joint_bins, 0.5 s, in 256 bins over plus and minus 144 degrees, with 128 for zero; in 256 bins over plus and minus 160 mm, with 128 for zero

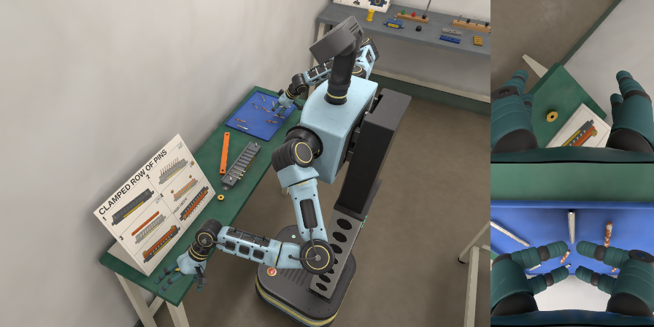R joints 85 88 -122 114 51 -35 -46, 432 -392 38, 45 3 -89, -6 100 0, 9, tips 19 -12 109, 19 12 109, -19 12 109, -19 -12 109. L joints -52 29 48 124 26 -72 -136, 240 600 84, 23 50 -84, 50 68 54, 112, tips 19 66 131, 19 -66 131, -19 -66 131, -19 66 131. Torso joints 695. Base. Camera -191 911 1134, 37 -59 -72, -85 -53 1

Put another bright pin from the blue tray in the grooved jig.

126 125 128 125 126 131 131 19 128 128 128 128 128 128 128 128 128 128 128 128 128 128 128 128 128 128 128 255 128 128 128 128 128 128 128 128 128 128 128 128 128 128 128 128
